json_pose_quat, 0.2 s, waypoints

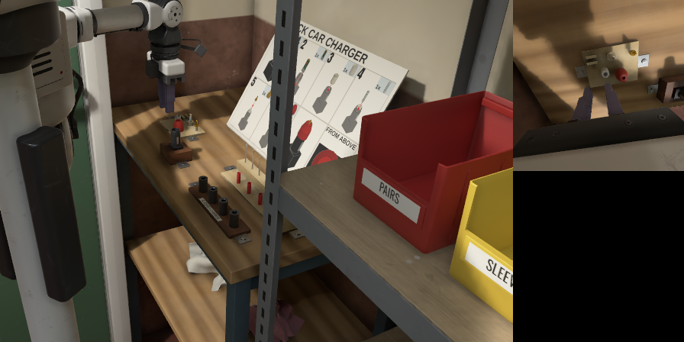R 840 225 904, -2 0 -100, -49 -87 1, 24. Base. Camera -182 -533 1447, 78 39 -49, 47 -88 5
{"arm": {"position": [0.840, 0.225, 0.904], "rotation": [0.003, 0.967, -0.256, -0.008], "gripper": 0.024}, "base": [0.000, 0.000, 0.000]}

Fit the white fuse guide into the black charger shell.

{"arm": {"position": [0.843, 0.217, 0.904], "rotation": [0.004, 0.983, -0.184, -0.008]}}
